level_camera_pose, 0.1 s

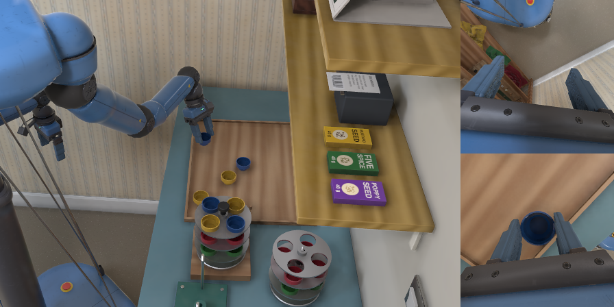R -39 1172 1449, 26 94 -22, -65 0 -76, 49. L -551 1179 1358, 1 100 0, -70 0 72, 94. Base. Camera 2085, 3 65 76, 100 -5 0
R490793612526594478435500424049 L362795589501600500430500572094 B500500500

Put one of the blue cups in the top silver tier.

R496788601526594478435500424043
